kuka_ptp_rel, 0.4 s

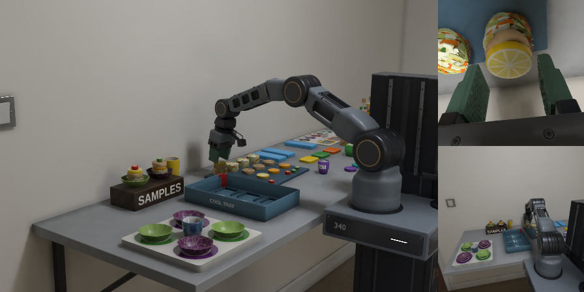R joints 98 57 56 2 56 -9, -22 -638 77, 1 -20 -98, 100 0 1, 52. Torso joints 511. Base. Camera 1623 631 609, -77 -59 -23, -61 79 1

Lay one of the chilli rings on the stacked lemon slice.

PTP_REL {A1 1.62, A2 -13.54, A3 23.04, A4 0.74, A5 -9.45, A6 -2.41}
GRIP(46.1)
